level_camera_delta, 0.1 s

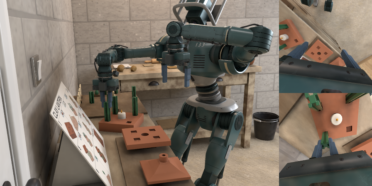R -161 360 1223, -1 100 0, 96 1 -27, 22. L 140 233 1101, 0 100 0, 65 0 -76, 110. Base. Camera 479, -1 24 97, 100 3 0

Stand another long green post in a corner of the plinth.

R500500500499500501516 B500500500
